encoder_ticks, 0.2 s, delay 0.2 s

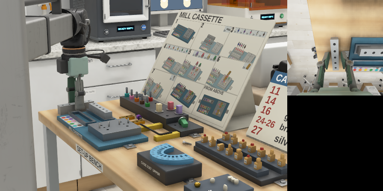R joints 39 89 187 176 0 -89 49, 694 -513 28, 0 0 -100, -100 -4 0, 34. Torso joints 626. Camera -529 -24 390, 84 -49 -25, -50 -86 -1
2487,3064,187,176,2049,1032,2608,34,626

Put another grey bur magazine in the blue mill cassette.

2487,3064,187,176,2049,1032,2608,13,626
